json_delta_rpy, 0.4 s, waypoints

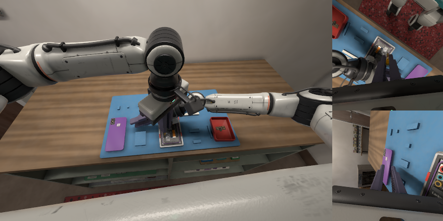R 417 81 55, 5 90 -44, -2 -44 -90, 20. L 343 -33 132, 0 0 -100, -65 76 0, 10. Base. Head -8 54. Camera 142 -10 507, 58 -8 -81, -13 -99 0

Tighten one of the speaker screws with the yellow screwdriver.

{"right": {"position": {"x": 0.0, "y": -1.0, "z": 0.1}, "rotation": {"roll": -0.2, "pitch": 0.0, "yaw": 0.1}}, "left": {"position": {"x": -1.8, "y": 0.8, "z": -1.1}, "rotation": {"roll": -0.2, "pitch": -0.1, "yaw": -55.5}, "grip": 0.00}, "head": {"pan": -0.8, "tilt": -0.6}}
